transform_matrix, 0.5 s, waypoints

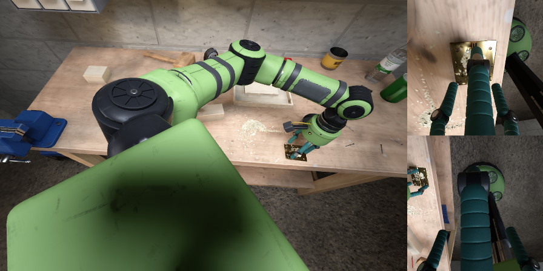R 408 -138 280, 0 0 -100, 0 -100 0, 102. L 487 66 27, -13 -4 -99, -20 -98 7, 60. Camera 84 55 549, 25 40 -88, 85 -53 0
right matrix: 1.000 -0.001 0.000 0.408 -0.001 -1.000 0.000 -0.138 0.000 0.000 -1.000 0.280; gripper: 0.102
left matrix: 0.972 -0.197 -0.130 0.487 -0.204 -0.978 -0.042 0.066 -0.119 0.067 -0.991 0.027; gripper: 0.060

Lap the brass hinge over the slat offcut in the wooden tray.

left matrix: 0.985 0.135 -0.109 0.484 0.126 -0.989 -0.082 0.057 -0.119 0.067 -0.991 0.020
